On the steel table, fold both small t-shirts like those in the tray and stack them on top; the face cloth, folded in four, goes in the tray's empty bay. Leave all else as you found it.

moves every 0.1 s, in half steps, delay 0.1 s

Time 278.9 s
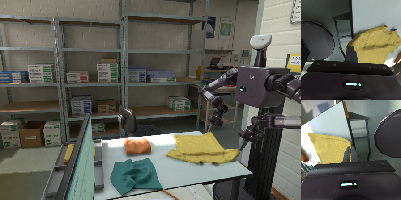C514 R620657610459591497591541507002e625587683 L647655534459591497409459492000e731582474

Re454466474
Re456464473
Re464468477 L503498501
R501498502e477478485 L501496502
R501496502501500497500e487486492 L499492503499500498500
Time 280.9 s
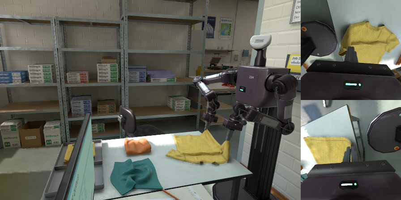C514 R613653612480598499598520505002e611564682 L622637535480598498402480495000e714617545

R484500504500502487500 L443498501502500487500e410512492
R486504503502502487500 L443500501500502487500e416508479
R486504503501500485500 L442502500500502487500e417504481
R485506501501500485500 L442508500502502487500e419498482
R484508504501502485500 L443514501502500487500e425494476
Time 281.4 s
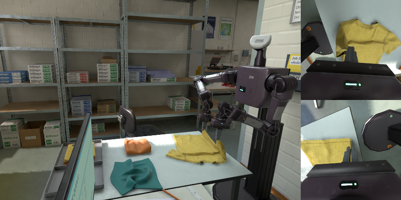C514 R609654613493600499600507504002e611563683 L607637536492600499400492496000e695619543

R486510503501502485500 L445520501501502485500e430490470
R486510503501502485500 L447524500501502485500e432488471
R486512503501502485500 L449528499501502485500e433484480
R488512502501502485500 L451532499501502485500
R488512502501502485500 L453534500502502487500
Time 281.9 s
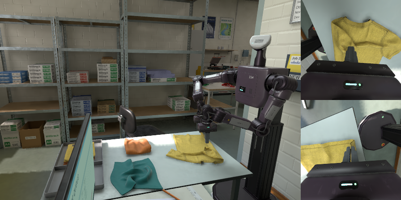C514 R604658614508600500600492502002e611563682 L591645537509600499400509498000e675616536

R488514502501502485500 L458536500502502487500
R490516502500502483500 L462538501501502485500
R494514500500502483500 L466538500501502485500
R494512502502502487500 L472536499500502487500
R496510501502502489500 L478534499500500489500
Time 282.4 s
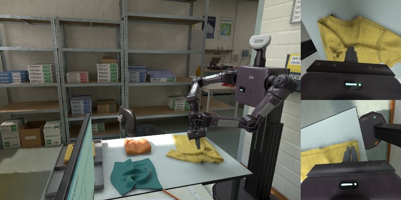C514 R600662615524597500597476500002e608565677 L579656537525597499403525500000e656607535

R498510501500502489500e488500479 L485528501501500491500
R500508500500502489500e488496479 L489522500501502491500
R500506500501502491500e489496481 L493518498500502494500
R500504500500500494500 L496514499501500496500
R499502498e491494486 L498510501501500497500
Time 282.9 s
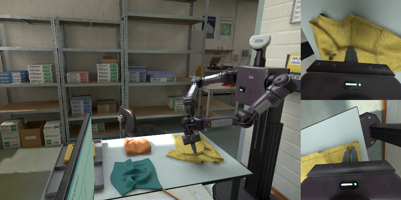C514 R600665615533594499594467499002e606565674 L575663537533594499406533501000e647600534

R500500500501500497500e491490486 L499504498
Re494494489 L501502497500500500500
hold
hold
hold
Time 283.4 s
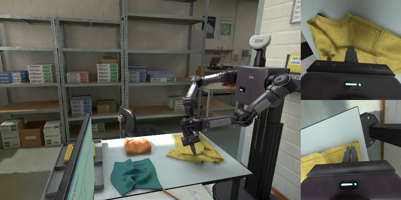C514 R599665615534594500594466499002e605563672 L575664537534594500406534501000e646598534

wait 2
L506498498
L505496496
L505498496
L504498499
hold
L502498499500500500532
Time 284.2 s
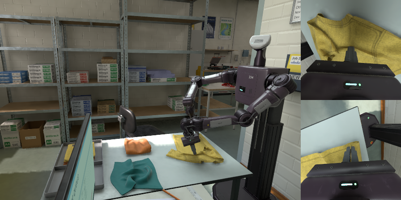C514 R599665615534594500594466499002e605563672 L575664537534594500406534501000e647599534

L504496499
L504492499499496503500
L504488499499492504500
L506484498499490504500
L508480499498486505500
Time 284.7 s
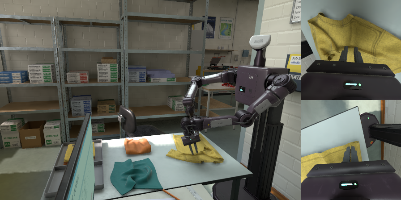C514 R599665615534594500594466499002e605563672 L575662537532595500405532497032e649601534

L510478498496482508500
L515482501495480510500
L520484503496476512500
L532488507495472515500
L544490510495468515500
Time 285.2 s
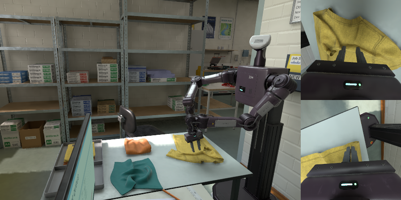C514 R599665615534594500594466499002e605563672 L579657537522597502405522477032e660609535

L551492511495468515500
L552494513495468515500
L543496512495468515500
R502500499 L531498510495470515500
L518506504496476512500
